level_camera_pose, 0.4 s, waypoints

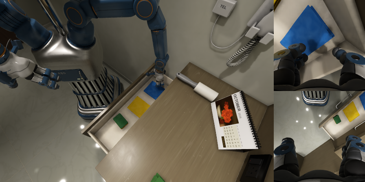R -353 343 222, 0 100 0, 100 0 6, 115, tips 0 -72 116, 15 70 117, -15 70 117. L 139 785 517, 0 100 0, -22 0 98, 59, tips 0 42 115, 15 -40 117, -15 -40 117. Camera 1420, -2 88 48, 100 2 0
R412586305500600500600500506115t500500500i500500500m500500500 L535696379500600500478500598059t500500500i500500500m500500500

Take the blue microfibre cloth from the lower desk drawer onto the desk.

L533714385501600497480503598060i500499500m500499500
